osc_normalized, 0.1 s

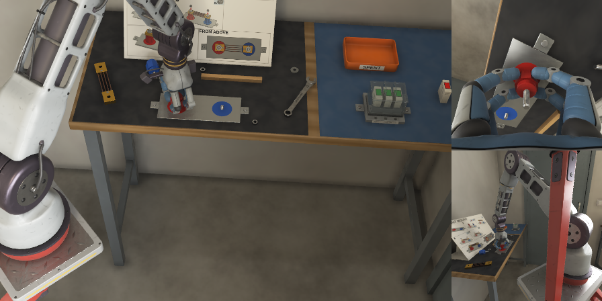R 759 147 868, 0 0 -100, 28 96 0, 16, tips 18 -17 130, 18 15 131, -18 16 130, -18 -16 130. Base. Camera 115 -784 2095, 41 46 -78, 77 -63 3

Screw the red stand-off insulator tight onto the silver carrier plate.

[-0.002, 0.006, -0.001, -0.001, 0.000, -0.313, 0.98, -0.001, 0.004, -0.006, 0.000, -0.007, -0.006, 0.000, -0.007, -0.006, 0.000, 0.012, -0.006, 0.000, 0.000, 0.000]
